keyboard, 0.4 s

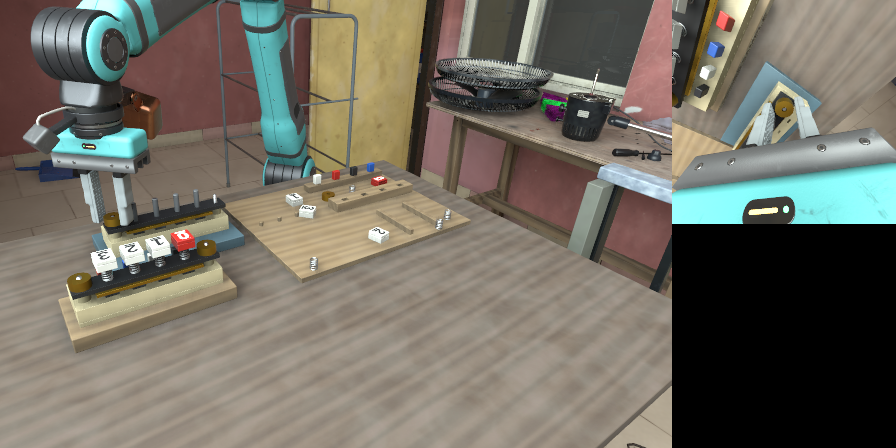R -300 322 611, 0 100 -1, -99 0 10, 30. Camera 402, 2 47 88, 100 -5 0

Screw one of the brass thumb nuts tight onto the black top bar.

> r13 w2 i1 q1
